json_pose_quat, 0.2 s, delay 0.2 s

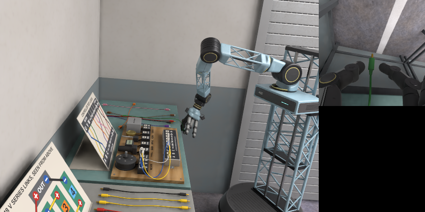R 500 -394 755, 46 -1 -89, 14 99 6, 30, tips 0 -27 176, 30 122 160, 0 26 178, -30 120 161. Base. Camera 1528 1372 1612, -40 -86 -32, -92 39 8
{"arm": {"position": [0.500, -0.394, 0.755], "rotation": [0.234, 0.076, 0.969, 0.012], "gripper": 0.030, "thumb": [0.000, -0.027, 0.176], "index": [0.030, 0.122, 0.160], "middle": [0.000, 0.026, 0.178], "ring": [-0.030, 0.120, 0.161]}, "base": [0.000, 0.000, 0.000]}

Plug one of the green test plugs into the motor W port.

{"arm": {"position": [0.499, -0.394, 0.756], "gripper": 0.027, "thumb": [0.000, -0.023, 0.176], "index": [0.030, 0.125, 0.157], "middle": [0.000, 0.024, 0.178], "ring": [-0.030, 0.124, 0.157]}}
